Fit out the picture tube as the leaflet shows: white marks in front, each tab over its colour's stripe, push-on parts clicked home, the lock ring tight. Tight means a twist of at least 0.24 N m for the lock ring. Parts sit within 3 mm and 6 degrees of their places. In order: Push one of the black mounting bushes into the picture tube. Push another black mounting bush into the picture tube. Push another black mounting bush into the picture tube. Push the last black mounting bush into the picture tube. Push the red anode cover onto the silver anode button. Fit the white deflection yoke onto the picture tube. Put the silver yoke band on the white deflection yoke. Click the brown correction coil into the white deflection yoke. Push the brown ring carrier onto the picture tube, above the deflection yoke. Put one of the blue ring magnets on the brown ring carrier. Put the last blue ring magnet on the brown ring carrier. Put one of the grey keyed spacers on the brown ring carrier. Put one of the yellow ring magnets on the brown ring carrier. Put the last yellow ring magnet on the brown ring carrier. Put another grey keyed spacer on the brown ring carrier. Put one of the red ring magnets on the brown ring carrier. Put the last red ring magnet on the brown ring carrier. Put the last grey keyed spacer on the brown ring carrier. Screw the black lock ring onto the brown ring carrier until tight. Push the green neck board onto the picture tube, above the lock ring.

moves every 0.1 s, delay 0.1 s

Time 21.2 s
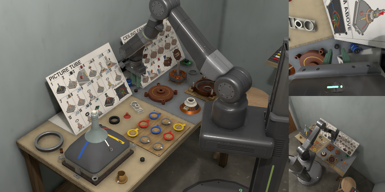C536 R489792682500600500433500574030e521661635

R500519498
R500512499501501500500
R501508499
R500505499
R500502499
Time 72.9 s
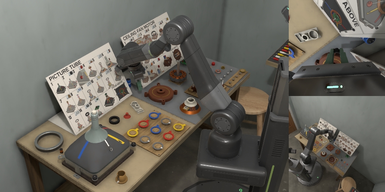C536 R494792673521598508463501593019e534680615

R502501496506486489500
R502501496507486489500
R501502496507486490500
R501502497507487490500
R500501497508487490500
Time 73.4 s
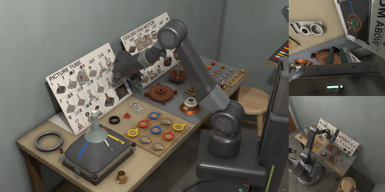C536 R494793671535591524442500582019e529682611

R500501497509486491500
R500501496509486491500
R500501497509486492500
R499502497510487493500
R499503497509488494500
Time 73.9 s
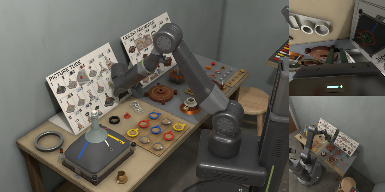C536 R494794670540578548423500564019e524684606

R499506498509489494500
R500509499508491495500
R501512499506494497500
R501510499504496498500
R500507500
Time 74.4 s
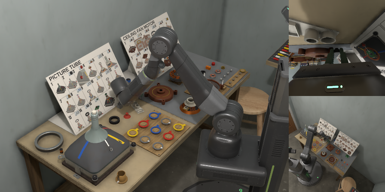C536 R493798669537565566413500549019e519687604

hold
R501500500
hold
hold
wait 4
R501500499501500500513
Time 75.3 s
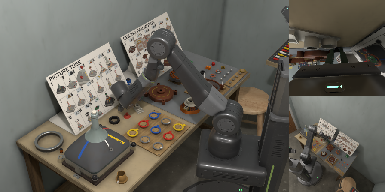C536 R493800669537564568412500547019e518689604

hold
hold
hold
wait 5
R501496500493500503500
R501494500487500507500
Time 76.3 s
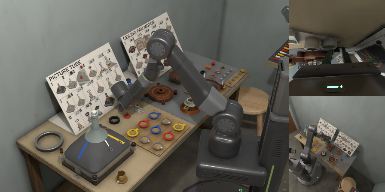C536 R493801669537563569412500547032e518689604

R501494500486503509500
R501497499486505508500
R501499499486506508500
R502499499487507508500
R501498499487507508500
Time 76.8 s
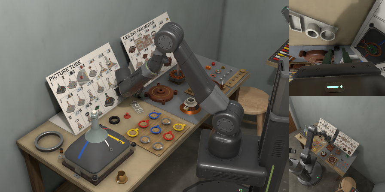C536 R494799669529584545416500554032e528681607

R501498499487507509500
R500498499488507510500
R500497499488507510500
R500497499488507509500
R500497499488507510500
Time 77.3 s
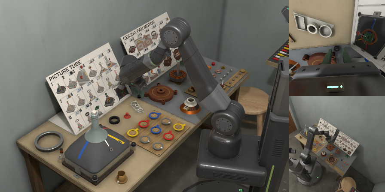C536 R494798669517596521424500565032e534679612

R500497499489507510500
R500497499490507510500
R499497499492506508500
R499497499494504506500
hold
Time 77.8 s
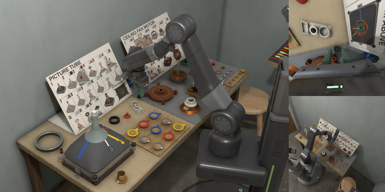C536 R493797668503600502432500573032e538677615

hold
hold
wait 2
R502500499
hold
hold
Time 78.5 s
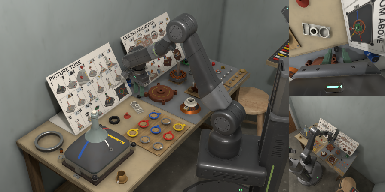C536 R493797668500600500433500574032e539677616

hold
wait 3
R501504499
R501508498
R500508499
R500505499
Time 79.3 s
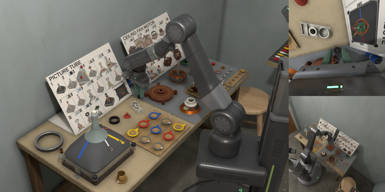C536 R493800668500600500433501574032e538678617

R501503499
hold
hold
R500499500500500501468
hold
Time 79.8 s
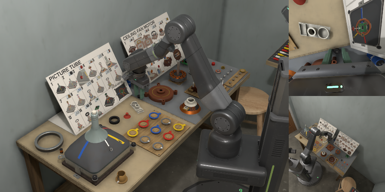C536 R493801668500600500433500574032e537679617

hold
R501499499
hold
hold
hold
hold
hold
hold
R500499499
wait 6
R500497499
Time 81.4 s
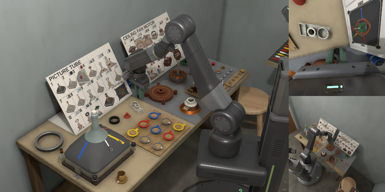C536 R493801668499600500433500574019e537679617

R500493499e499494500
R501487499e499487500
R501481500e499482500
R501476500e501479499
R500473499e502478498
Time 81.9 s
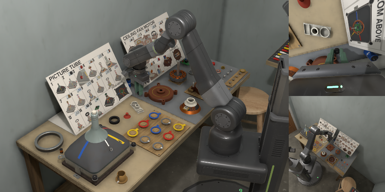C536 R493794668499600500433500574019e538674617

R500476499e501479499
R501479499e499480500
R501478499e500479500
R501479499e499480500
R501480499e499480500
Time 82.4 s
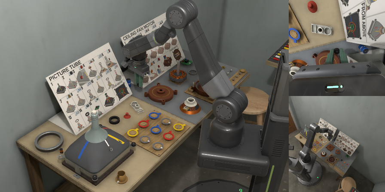C536 R493780668499600500433500574019e538659617

R501480499e499480500
R501478499e500479500
R501477499e500479500
R500478499e499480500
R500480500e499481500
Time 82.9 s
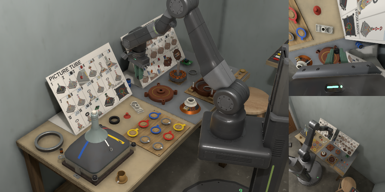C536 R493769668499600500433500574019e538648617

R501480499e499481500
R501481499e499481500
R501485499e497483502
R501491499e497489502
hold
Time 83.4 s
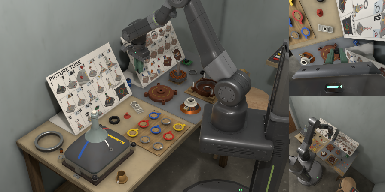C536 R493761668499600500433500574019e538640617

R501499499
hold
hold
R488496485500502500500
R473495470500504500500
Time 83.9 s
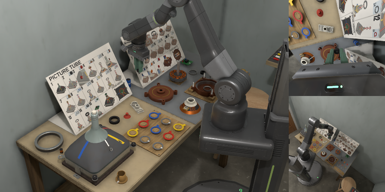C536 R492760668499600499433500574019e537639617

R463497460501504500500
R460502456500504500500
R459505454500505500500
R459506455500505500500
R459506455500505501500
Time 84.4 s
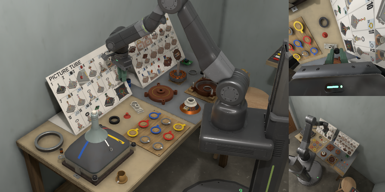C536 R469762643500600500440500580019e526642604

R459506455500505501500
R459506454500505501500
R460507453499505500500
R463507452499505500500
R465507451500505501500
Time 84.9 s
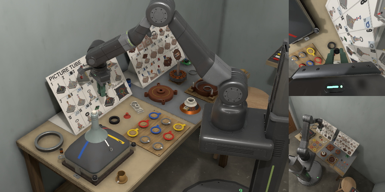C536 R448765620500600500448500585019e516648593

R467507449500505501500
R469507447500505501500
R472507446500505500500
R474507445500505500500
R475508445499505501500
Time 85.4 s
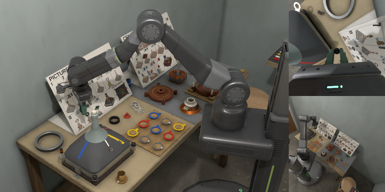C536 R429770588500600501457499590019e505659575

R477508444499505501500
R479509444500505500500
R479510444500505500500
R479514445500505501500
R480518449499505501500
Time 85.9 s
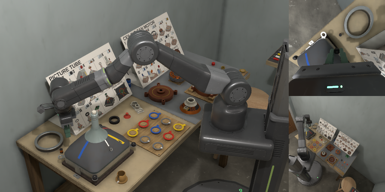C536 R418775560500600501465499594019e499670561

R486520465499504501500
R493518483
R498510494
R501502499500501500500
hold
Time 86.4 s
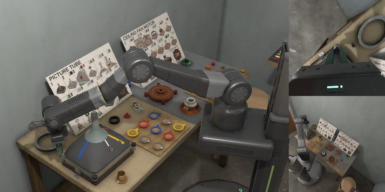C536 R412784546500600500470499596019e495683552

hold
R501499501
hold
R501499502
hold
R501499502
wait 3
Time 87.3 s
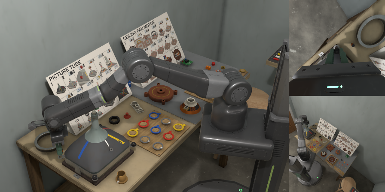C536 R412784546500600501471499596019e495683552

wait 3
R502507500
R502514500499499500500
R502514500
R501510501
R501509501
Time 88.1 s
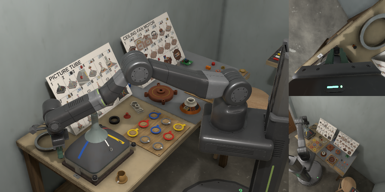C536 R412790546500600500470500595019e494686552

R501509501
R502514501
R502518501
R501519501
hold
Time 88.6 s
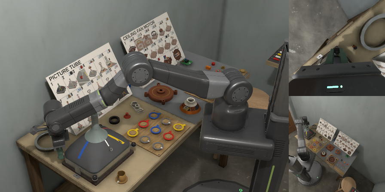C536 R412790546499600500470500595019e493687552

hold
hold
R502506501
R502497501
R502495501
R502494501
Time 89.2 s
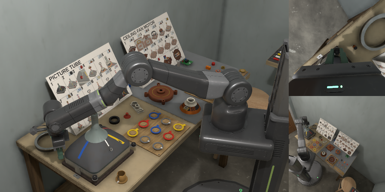C536 R412790546500600500470500595019e494686552

hold
hold
R501494501500500500511
hold
hold
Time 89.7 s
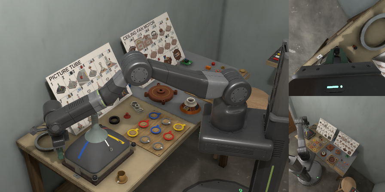C536 R412790546499600500470500595022e494685552

hold
hold
hold
hold
hold
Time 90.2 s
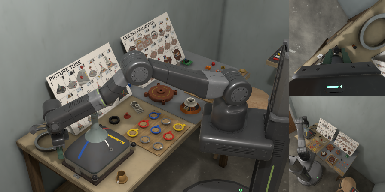C536 R412789546500600500470500595030e494685552

R502494500
R502485501
R504469508
R508459518500501500500
R516464535500502500500
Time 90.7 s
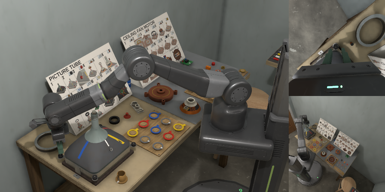C536 R414777550499600500470500595030e497677555

R523479551500502500500
R527494559
R529504559500501500500
R533509557500502500500
R537509555
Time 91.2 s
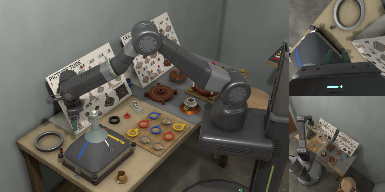C536 R427774577499600500473500596030e503663568

R541508552500501499500
R544508550500502499500
R547508547
R549508545500501500500
R550508543500502500500
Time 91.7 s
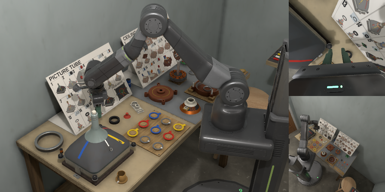C536 R450779604500600499476501597030e510654583

R551510542
R550514541501501499500
R546518538501501499500
R533519526
R519518514500501500500
